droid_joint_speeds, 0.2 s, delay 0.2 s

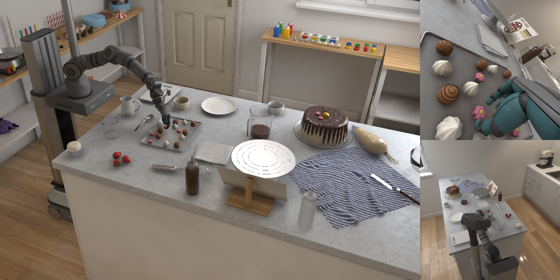R joints -17 62 -43 59 21 38 29, 680 -92 29, 0 0 -100, 78 -62 0, 19, tips 12 18 104, 13 61 105, 5 37 62. Torso joints 576. Base. Camera 1580 -1644 1162, -32 76 -57, 92 39 1

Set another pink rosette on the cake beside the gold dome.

[0.01, 0.01, 0.00, -0.02, 0.00, 0.00, 0.00, 0.77, 0.000, 0.000, 0.000, 0.000, 0.000, 0.000, 0.000, 0.000, 0.000, 0.000, 0.000, 0.000, 0.00]
